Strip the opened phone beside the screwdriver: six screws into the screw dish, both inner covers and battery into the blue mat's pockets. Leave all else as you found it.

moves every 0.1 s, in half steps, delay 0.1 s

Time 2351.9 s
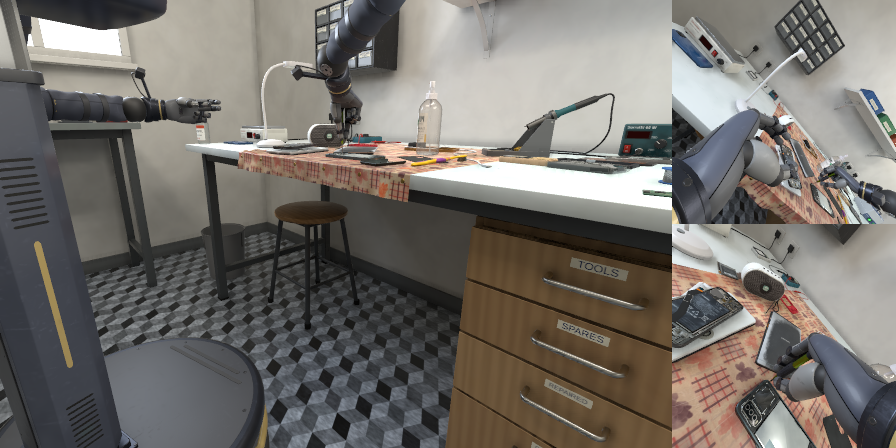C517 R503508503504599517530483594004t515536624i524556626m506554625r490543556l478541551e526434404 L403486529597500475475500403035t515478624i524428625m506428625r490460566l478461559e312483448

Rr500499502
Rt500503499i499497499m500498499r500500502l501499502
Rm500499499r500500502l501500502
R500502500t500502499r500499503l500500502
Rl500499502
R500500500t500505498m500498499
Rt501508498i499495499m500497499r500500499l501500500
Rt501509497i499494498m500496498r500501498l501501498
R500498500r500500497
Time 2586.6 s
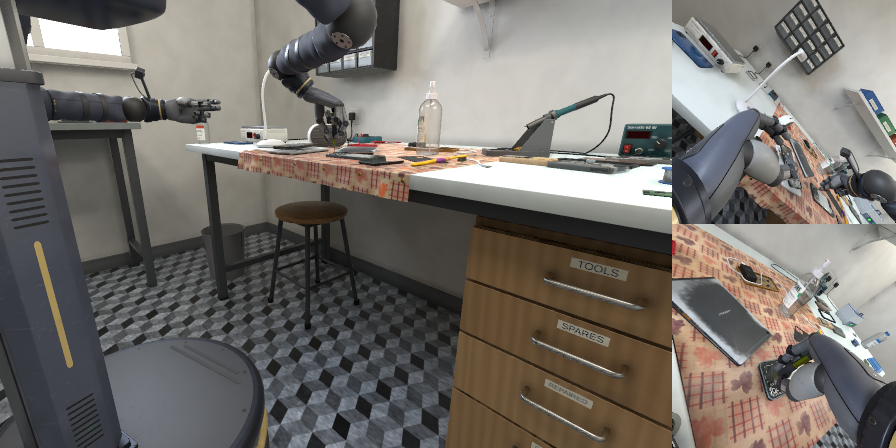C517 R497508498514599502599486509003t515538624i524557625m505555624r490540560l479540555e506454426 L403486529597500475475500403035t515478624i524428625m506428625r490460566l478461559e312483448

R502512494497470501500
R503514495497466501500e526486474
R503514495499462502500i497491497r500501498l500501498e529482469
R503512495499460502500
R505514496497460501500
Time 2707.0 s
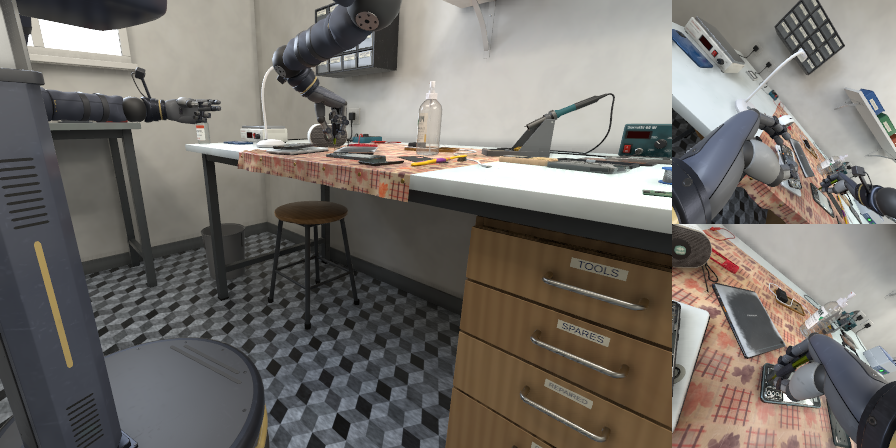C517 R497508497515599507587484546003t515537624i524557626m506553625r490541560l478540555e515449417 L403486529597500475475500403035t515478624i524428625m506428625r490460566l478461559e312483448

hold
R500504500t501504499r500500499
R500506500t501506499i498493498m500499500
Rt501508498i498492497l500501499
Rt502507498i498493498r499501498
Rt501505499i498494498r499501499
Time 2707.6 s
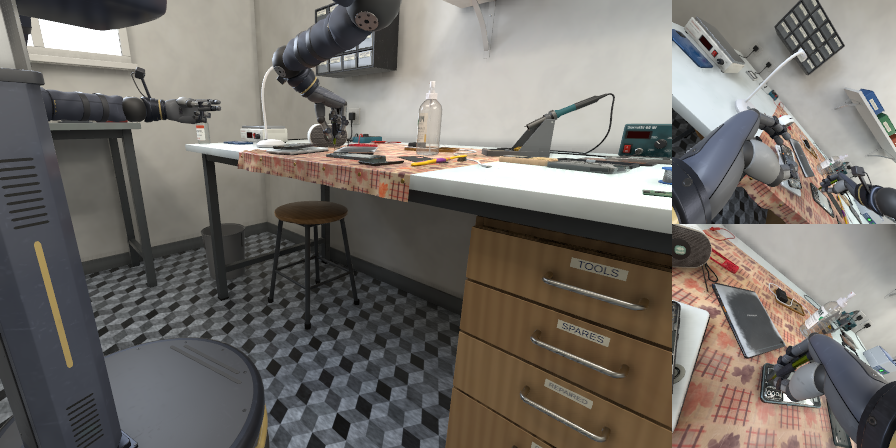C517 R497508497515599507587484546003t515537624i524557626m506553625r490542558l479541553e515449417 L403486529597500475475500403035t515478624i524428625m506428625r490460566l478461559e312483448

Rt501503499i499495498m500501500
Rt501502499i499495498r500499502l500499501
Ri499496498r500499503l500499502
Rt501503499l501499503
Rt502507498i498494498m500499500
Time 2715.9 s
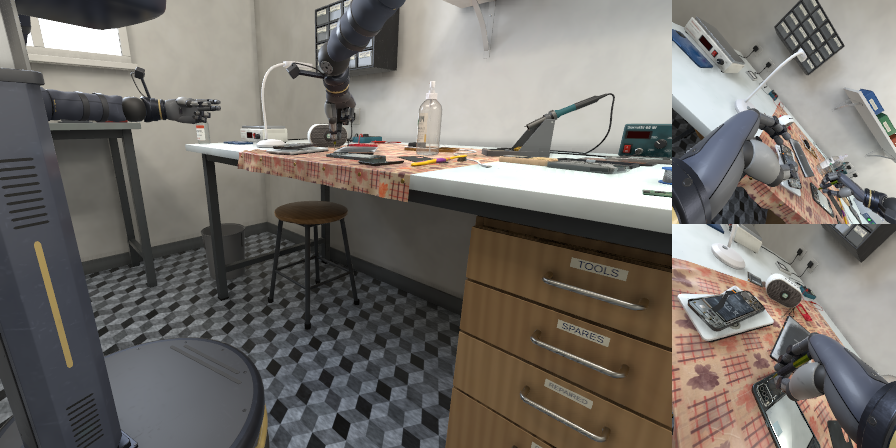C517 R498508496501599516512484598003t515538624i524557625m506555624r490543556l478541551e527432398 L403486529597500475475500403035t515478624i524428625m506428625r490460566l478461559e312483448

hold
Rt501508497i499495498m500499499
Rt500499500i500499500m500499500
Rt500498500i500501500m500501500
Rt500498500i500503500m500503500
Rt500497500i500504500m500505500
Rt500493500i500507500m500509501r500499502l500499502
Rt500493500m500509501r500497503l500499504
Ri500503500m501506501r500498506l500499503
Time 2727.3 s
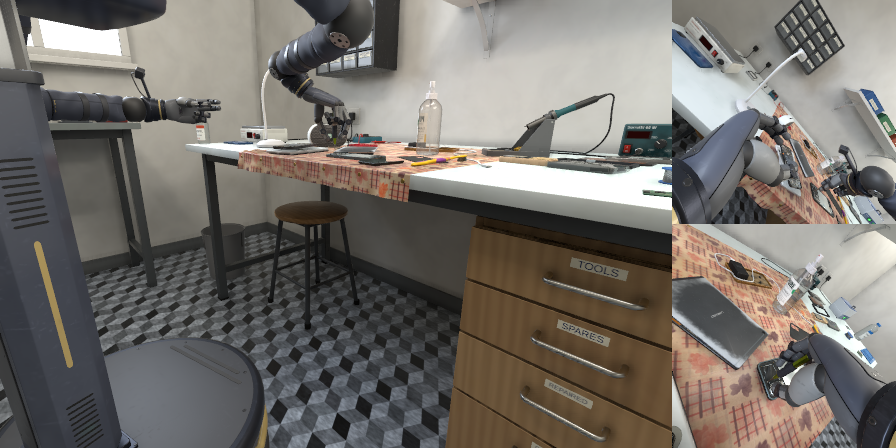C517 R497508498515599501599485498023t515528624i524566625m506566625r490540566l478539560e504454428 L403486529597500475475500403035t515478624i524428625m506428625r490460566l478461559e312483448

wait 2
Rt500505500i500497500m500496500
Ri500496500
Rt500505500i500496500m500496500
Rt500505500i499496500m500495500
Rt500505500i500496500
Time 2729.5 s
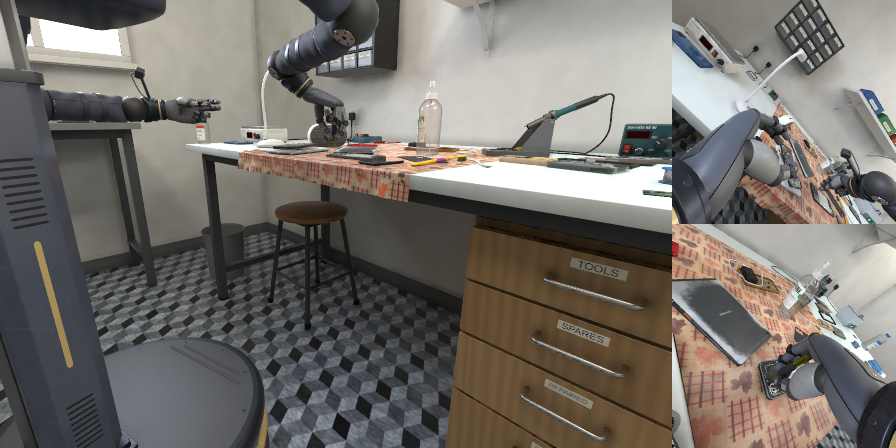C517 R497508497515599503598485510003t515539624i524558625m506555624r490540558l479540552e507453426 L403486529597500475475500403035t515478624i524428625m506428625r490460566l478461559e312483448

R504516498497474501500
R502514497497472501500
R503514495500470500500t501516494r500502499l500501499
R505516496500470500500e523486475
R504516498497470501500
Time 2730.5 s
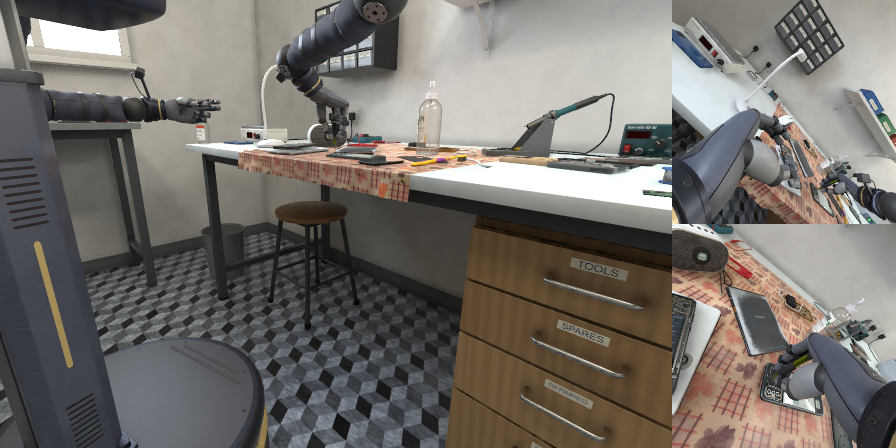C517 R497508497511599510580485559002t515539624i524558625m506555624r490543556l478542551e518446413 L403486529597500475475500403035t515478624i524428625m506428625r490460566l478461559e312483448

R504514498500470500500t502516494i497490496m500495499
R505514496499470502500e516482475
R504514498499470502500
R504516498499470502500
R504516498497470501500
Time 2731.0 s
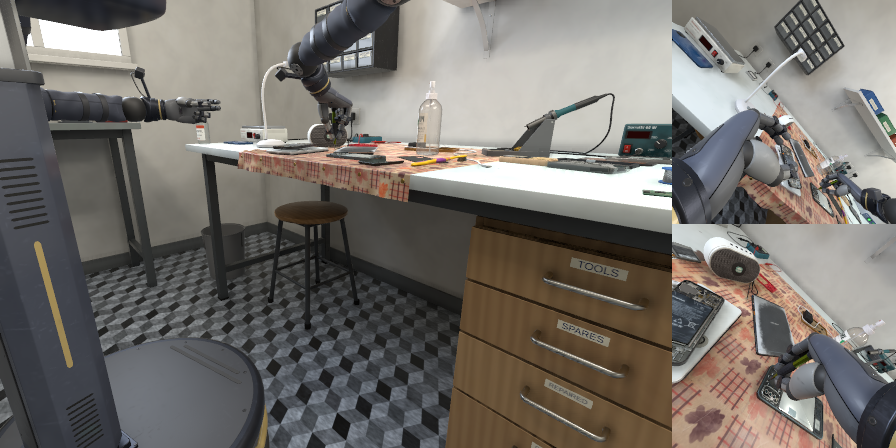C517 R497508497509599513560484579002t515539624i524558625m506554624r490543556l478542551e522442406 L403486529597500475475500403035t515478624i524428625m506428625r490460566l478461559e312483448

R504514498497470501500t501516494m500497498
R504516498499470502500
R504516498499470502500t501515495m500498499
R504514498497472501500t501515494
R504516498497476501500t502516494m500497499e507482493
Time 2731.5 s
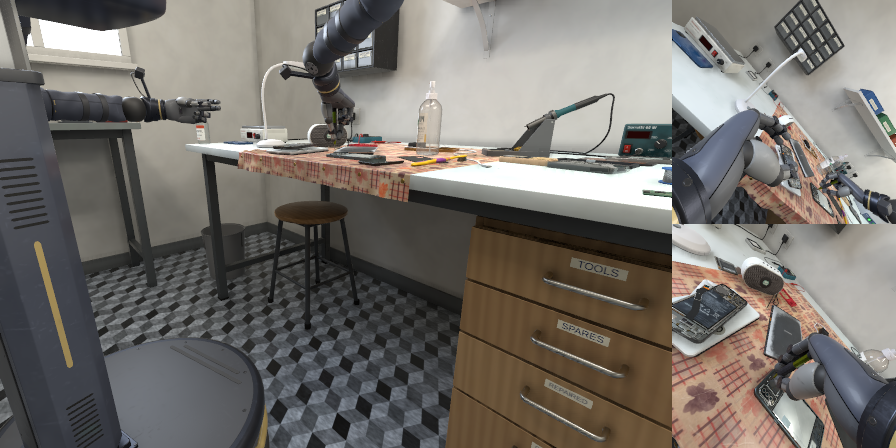C517 R498508497504599515535485592002t514539624i523558625m506554624r490543556l478542551e525438400 L403486529597500475475500403035t515478624i524428625m506428625r490460566l478461559e312483448

R504516498500478500500
R504514498500482500500
R504514498497484501500
R504516500497488501500
R503516499499490502500
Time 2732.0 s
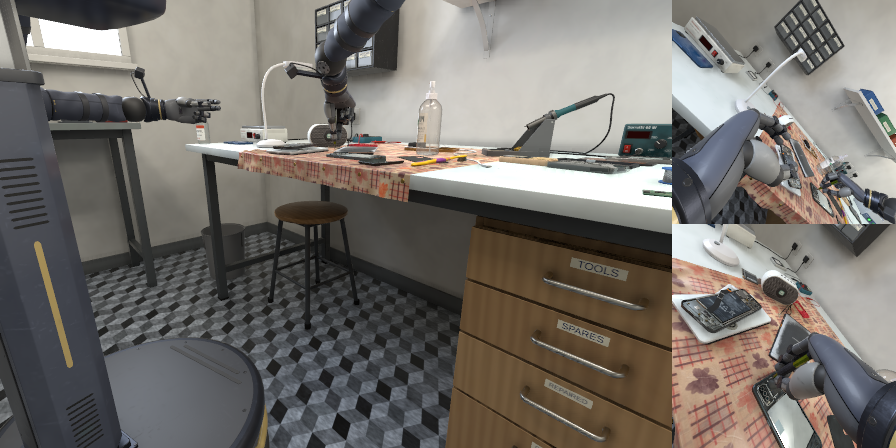C517 R498508496502599515516485597002t514539624i523558625m506554624r490543556l478542551e527433399 L403486529597500475475500403035t515478624i524428625m506428625r490460566l478461559e312483448

Rt501515494m500498499
hold
R503514499498500499500
hold
Rt502516494m500497499
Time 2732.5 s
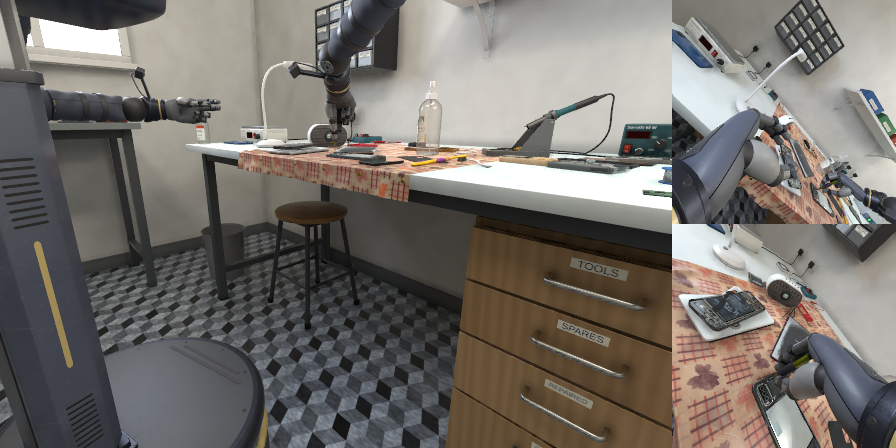C517 R498508497501599516512484598002t514539624i523558625m506554624r490543556l478542551e527432398 L403486529597500475475500403035t515478624i524428625m506428625r490460566l478461559e312483448

Rt502517494i498489496
Rt501513496i499492497
Rt500504499i500497499m500499500
Rt500499500i500501500m500501500
Rt500498500i499503500m500502500
Rt500497500i499504500m500504500
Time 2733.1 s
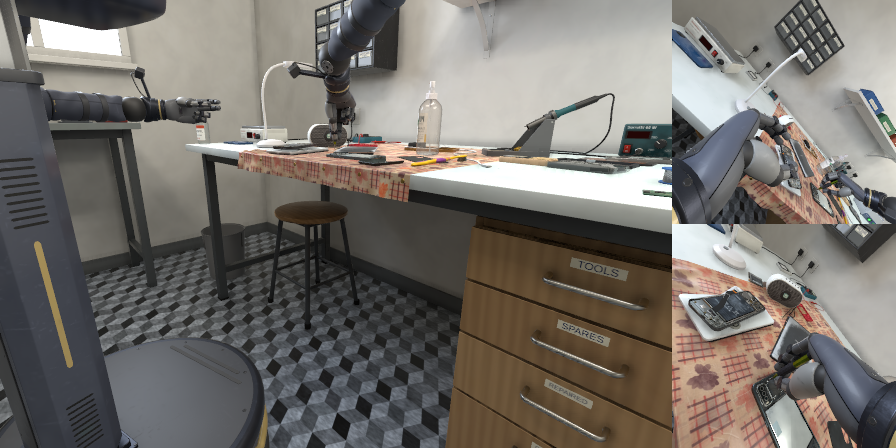C517 R498508497501599516512484598004t514538624i524559625m506555625r490543556l478542551e527432399 L403486529597500475475500403035t515478624i524428625m506428625r490460566l478461559e312483448

Rt500496500i499504500m500505500
Rt501492500i500507500m500510501r500500503l500498504
Ri500504500r500499504l500499503
Ri500501500m501505501r500498507l501498506
Ri500499500
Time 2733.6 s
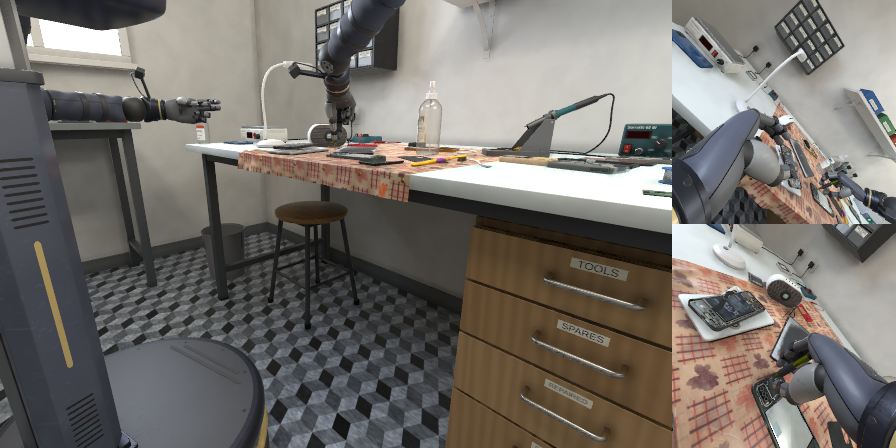C517 R498508497501599516512484598020t514530624i523566625m506564625r490542558l478540553e527432399 L403486529597500475475500403035t515478624i524428625m506428625r490460566l478461559e312483448

Rr500500503l500500503
Rr500500502l500500502
R501512498497504501500r500500502l500500502
R501510498497518501500
R500510500498536499500
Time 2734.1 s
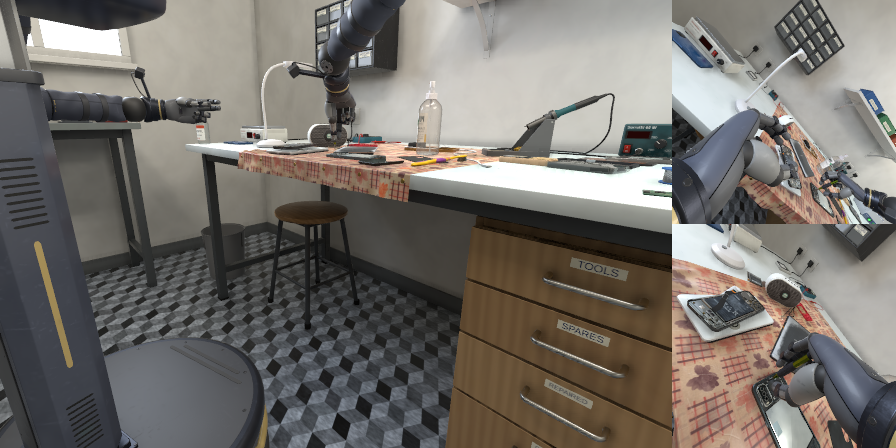C517 R498508497501599515515485598022t515528624i523566625m507566626r490541565l478539559e527432399 L403486529597500475475500403035t515478624i524428625m506428625r490460566l478461559e312483448

R498510499498554499500r500499501
R497510501499568502500e477542540
R497510501499576502500e470542554
R497510501498578499500e462544563
R496510502498576499500e455544566
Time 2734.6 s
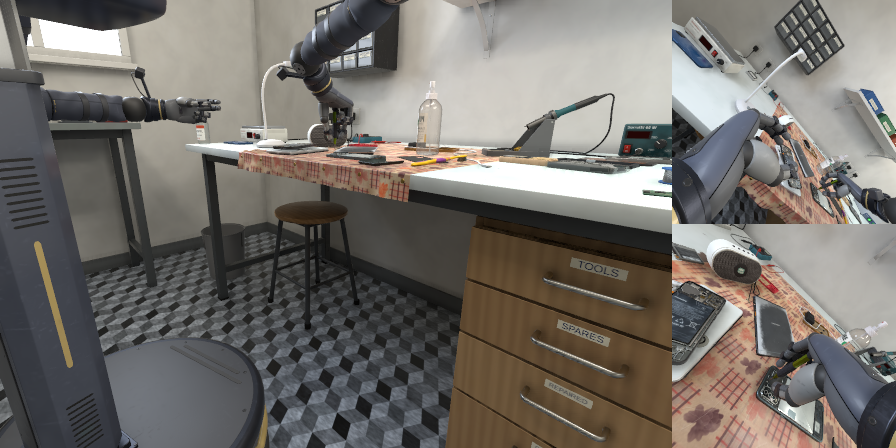C517 R498508497508599512566485574022t515528624i523566625m507566626r490540566l478539559e522442406 L403486529597500475475500403035t515478624i524428625m506428625r490460566l478461559e312483448

R496510502498576499500e449542567
R499510502498576499500e445538567
R499510502498574499500e443534563
R498510503497562501500e450526551
R498510503497546501500
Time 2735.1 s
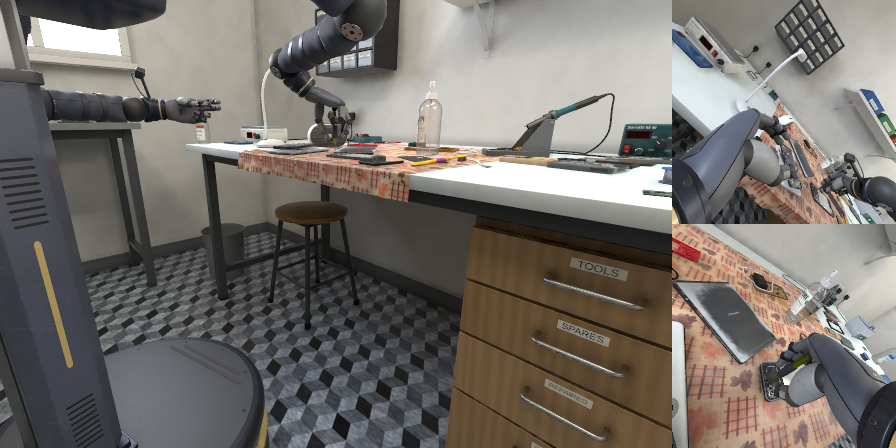C517 R497508498515599504598485514022t515528624i523566625m507566626r490540566l478539559e509451423 L403486529597500476476500403035t515478624i524428625m506428625r490460566l478461559e312483448

R500510500498526499500
hold
R501510498499502502500
R503510499
hold
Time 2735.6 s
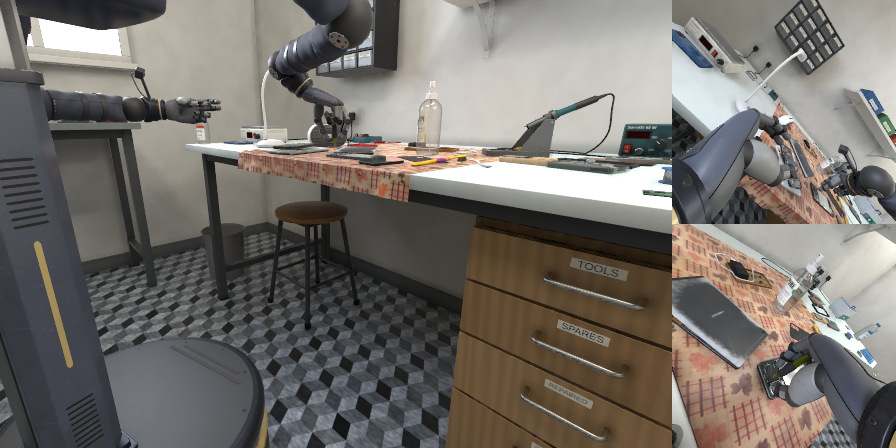C517 R497508498515599501599485498022t515528624i523566625m507566626r490540566l478539559e504454429 L403486529597500475475500403035t515478624i524428625m506428625r490460566l478461559e312483448

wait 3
Rt500505500i500496500m500494500
hold
Ri500496500m500494500
Rt500504500i500496500m500494500
Rt500504500i500496500
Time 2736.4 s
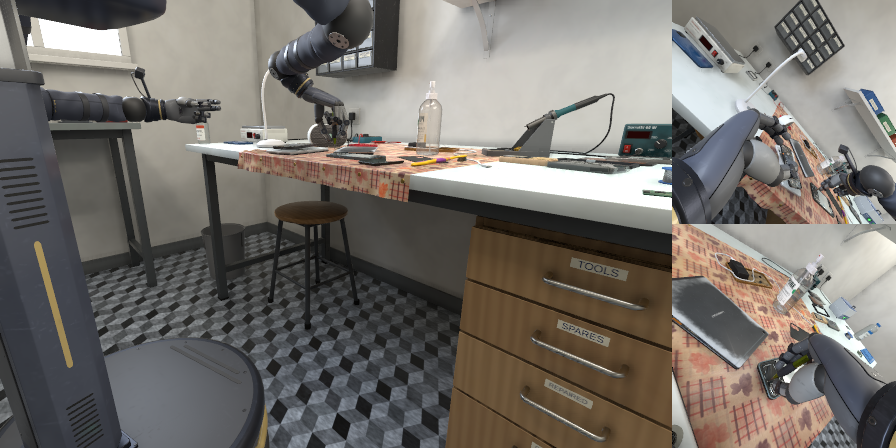C517 R497508498515599501599485498013t515533624i523562625m507560626r490540566l478539559e504454429 L403486529597500475475500403035t515478624i524428625m506428625r490460566l478461559e312483448

Rt500504500i500495500
Rt500501500i500499500m500498499
Rt501506498i499497499m499495498r500500499l501500499
Rt502513495i499494497m499492496r500500497l501500497
Rt502516493i499492496m499491495
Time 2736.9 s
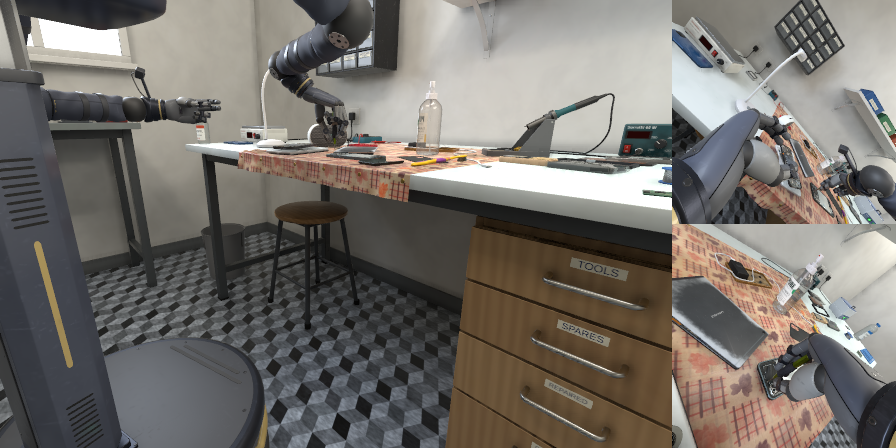C517 R497508498515599501599485498007t515536624i524559626m507557626r490540566l478539559e504454429 L403486529597500475475500403035t515478624i524428625m506428625r490460566l478461559e312483448

R501512498i499492497r500500497
R502514497t501516494i498491497m500492496r500500497l500500498
R504514498500498500500m500494498l500500498
R503514499500494500500i498490497m500496499r500500497l500501498
R503514499499490502500r500500497l501501498
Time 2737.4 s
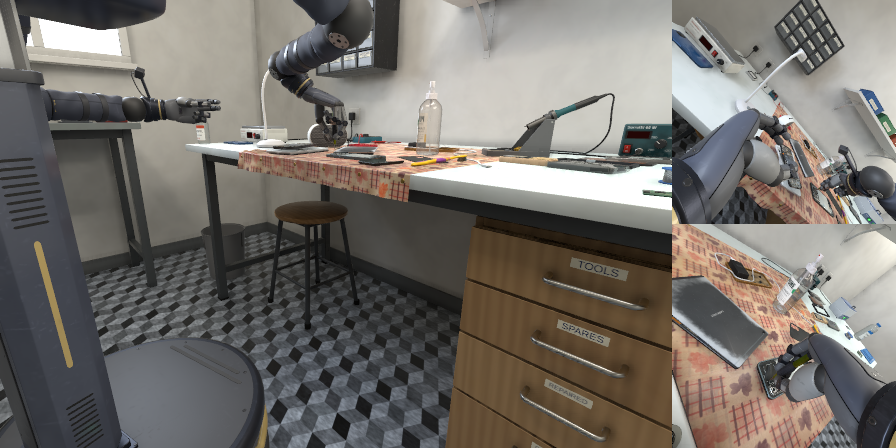C517 R497508498515599501599485499002t515538623i524558625m506552624r490540561l479540555e504454428 L403486529597500475475500403035t515478624i524428625m506428625r490460566l478461559e312483448

R504514498499488502500
R504514498499484502500r500501498l500501498
R502514497500482500500
R502516497500478500500
R502514497497474501500m500497499r500501499l500501499
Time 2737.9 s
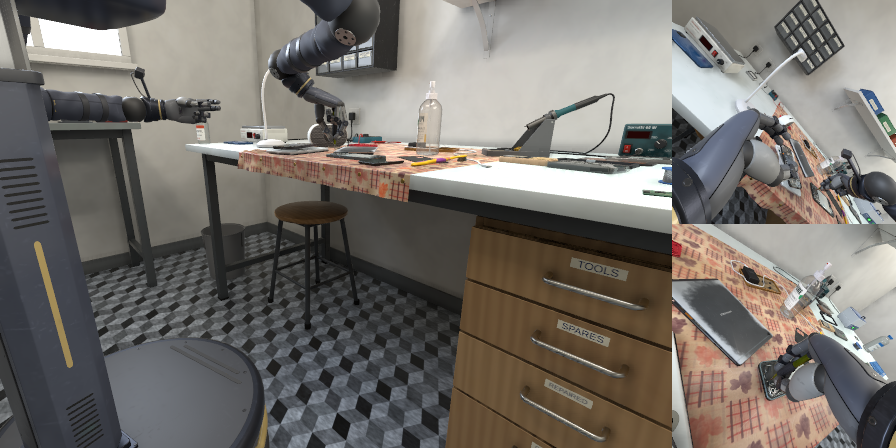C517 R497508497515599503598485511002t515538623i524558625m506552624r490541558l479541552e507453425 L403486529597500475475500403035t515478624i524428625m506428625r490460566l478461559e312483448

R504514498497472501500
R504516498499472502500e522486476
R502514497499470502500i498490496r499501499
R503514495499470502500
R504516498499470502500
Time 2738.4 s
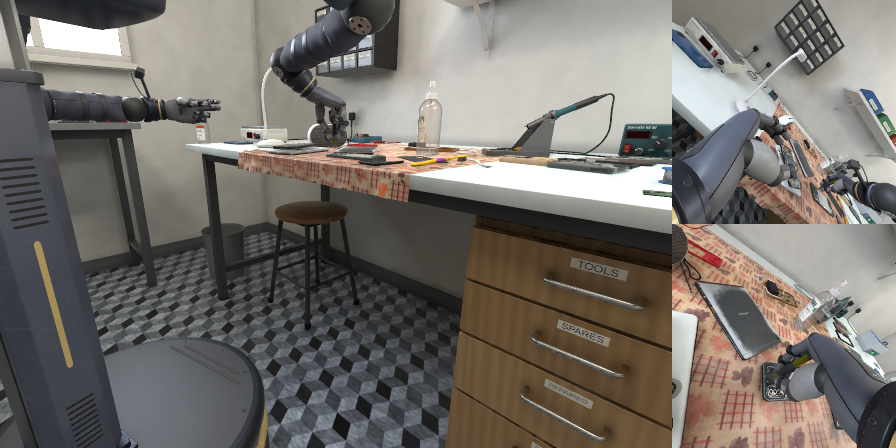C517 R497508497514599507592485537002t515538623i524558625m506552624r490542557l478542551e513449419 L403486529597500475475500403035t515478624i524428625m506428625r490460566l478461559e312483448

R502516497497470501500
R502514497498470499500
R502516497499470502500
R503516495499470502500
R502514497499468502500e519482474
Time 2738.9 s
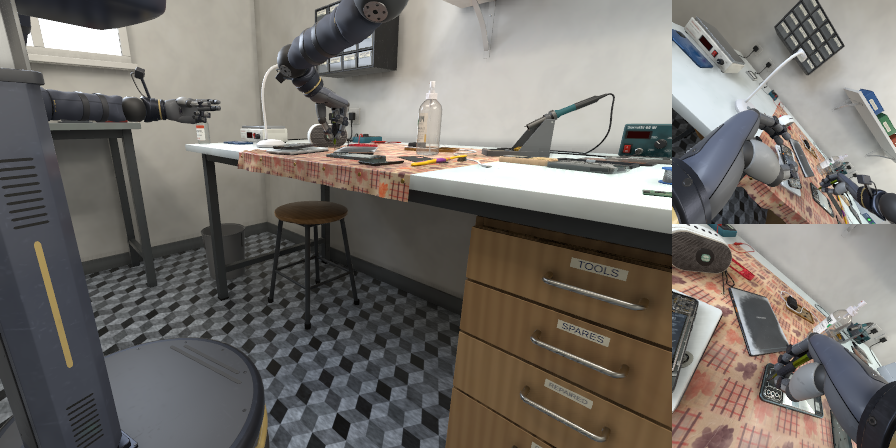C517 R497508497511599510578485561001t515539623i524558625m506552624r490542556l478542551e518446412 L403486529597500475475500403035t515478624i524428625m506428625r490460566l478461559e312483448

R504514498497468501500
R504516498497470501500
R502516497499470502500
R502514497499470502500
R504514498499470502500t500515494i497489496m500498499r500501499
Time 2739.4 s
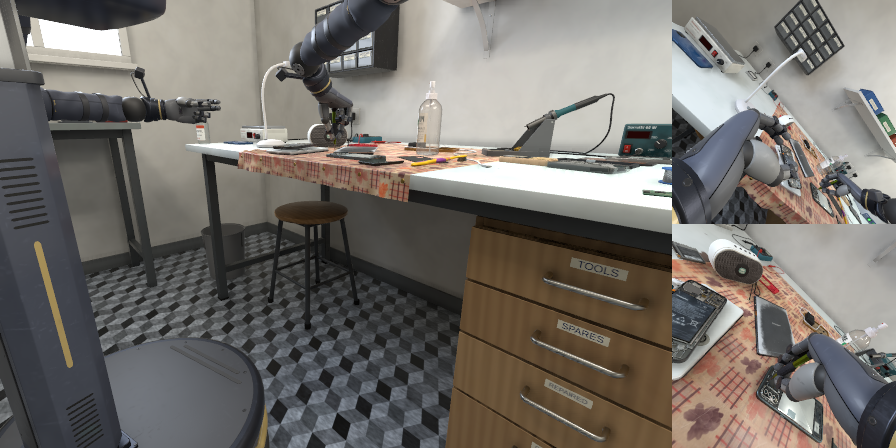C517 R497508497508599513557484581001t515539623i524558625m506552624r490542556l478542551e523441405 L403486529597500475475500403035t515478624i524428625m506428625r490460566l478461559e312483448

R504516498499470502500
R504516498497470501500
R504514498497472501500e509480489
R504516498500474500500
R504516498500478500500
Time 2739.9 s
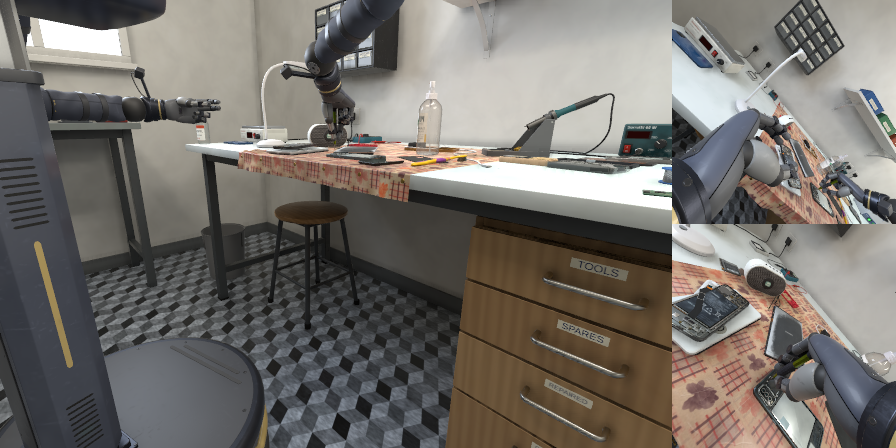C517 R498508497504599515533485593002t515539623i524558625m506552624r490543556l478542551e526436400 L403486529597500475475500403035t515478624i524428625m506428625r490460566l478461559e312483448

R504514498497480501500
R504514498497482501500
R504514498497486501500
R504516498497490501500
R504516498499492502500
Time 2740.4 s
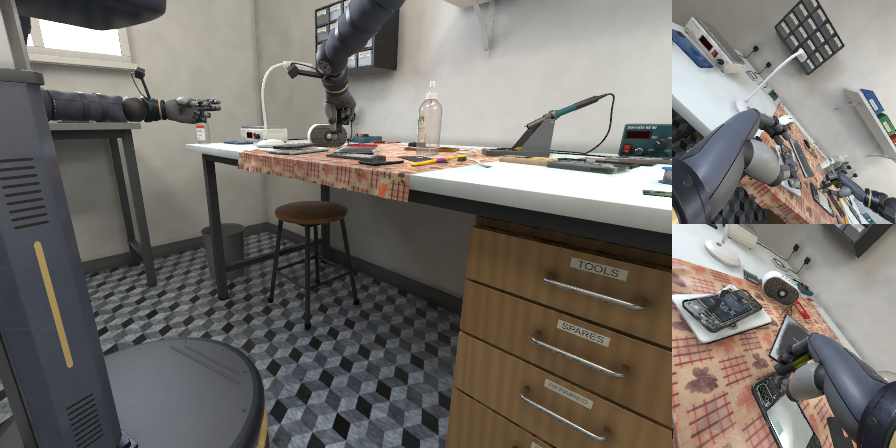C517 R498508497502599515515485598002t515539623i524558625m506552624r490543556l478542551e527433399 L403486529597500475475500403035t515478624i524428625m506428625r490460566l478461559e312483448

hold
R501514498498500499500
Rt501516494i497488495m500498500
hold
hold
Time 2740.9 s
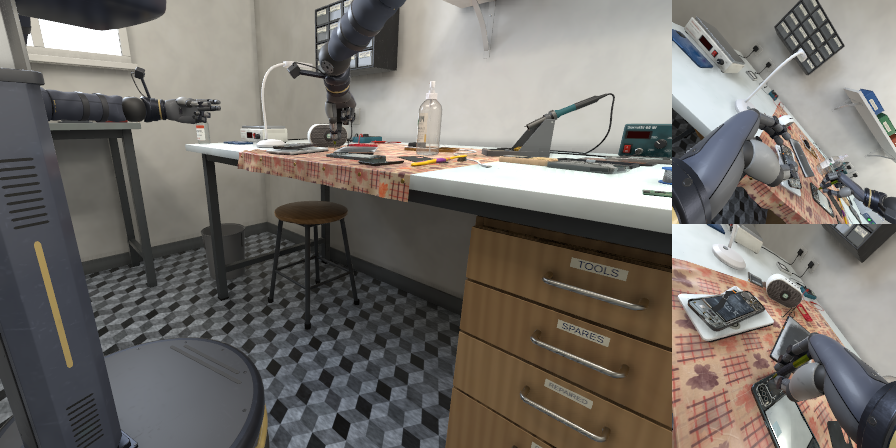C517 R498508497501599516512484598002t515539623i524558625m506552624r490543556l478542551e527432398 L403486529597500475475500403035t515478624i524428625m506428625r490460566l478461559e312483448

hold
R504516498
Rt500508498i499494498m500499500
Rt500501500i500500501m500501500
Rt500499500i500501500m500502500
Rt500497500i500503500m500503500
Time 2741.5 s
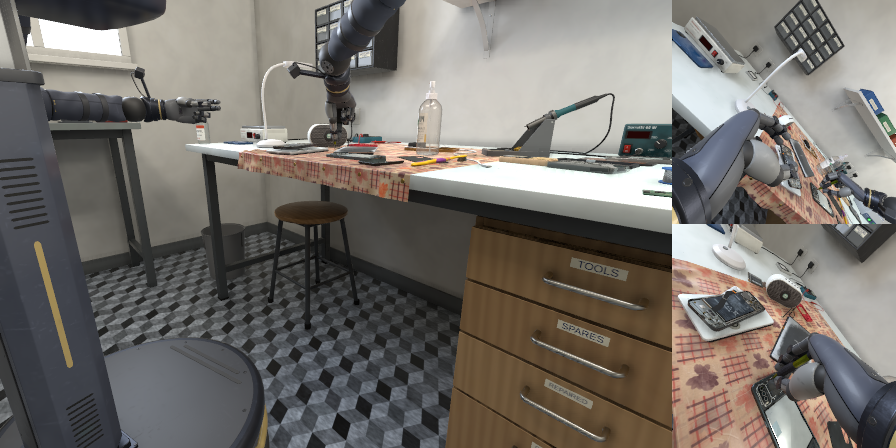C517 R498508497501599516512484598003t515537624i523559626m506552625r490543556l478542551e527432398 L403486529597500475475500403035t515478624i524428625m506428625r490460566l478461559e312483448

R501514498t500496499i499503499m500504500
Rt500492500i500507500m500513501r500499502l500499501
Ri500506500m500514501r500497503l501498505
Ri501503500m501512501r500498506l500499503
Rm501503500r500499504l501498505
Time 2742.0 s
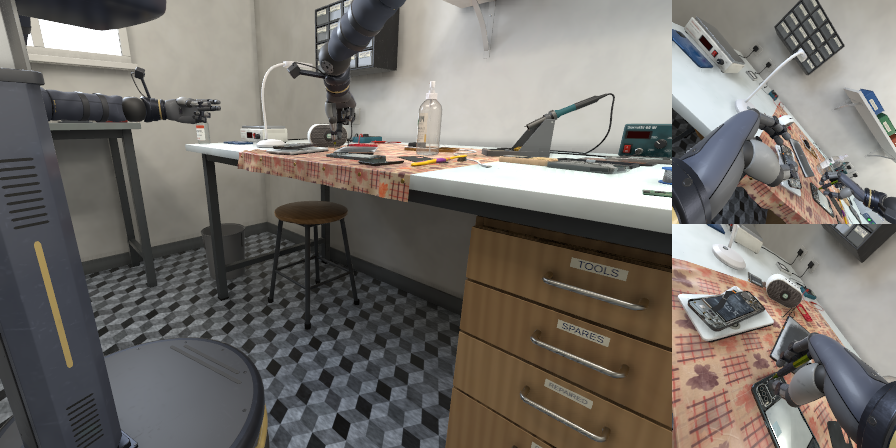C517 R498508497501599516512484598022t514530624i523567626m506566625r490541558l478541554e527432398 L403486529597500475475500403035t515478624i524428625m506428625r490460566l478461559e312483448

Rm500499500l500499504
Ri500499500r500500502
R503512499r500500502
R503512499497510501500m500499500r500500502l501500501
R501510498497526501500r500500502l501500501
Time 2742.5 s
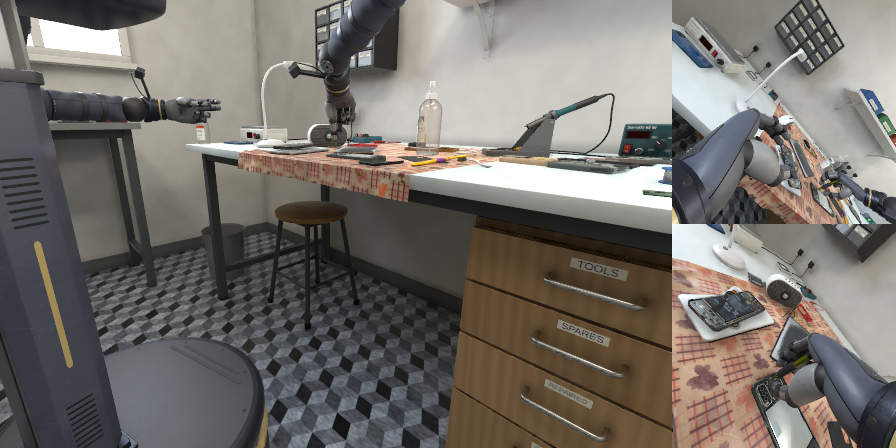C517 R498508497501599516513484598023t515528624i524566626m506566625r490540563l478539558e527432398 L403486529597500475475500403035t515478624i524428625m506428625r490460566l478461559e312483448

R498510499497546501500r500500502
R497510501498564499500r500500502e479542532
R496510500500572500500e472544546
R496510500500576500500e466544557
R497510501498576499500e459544564
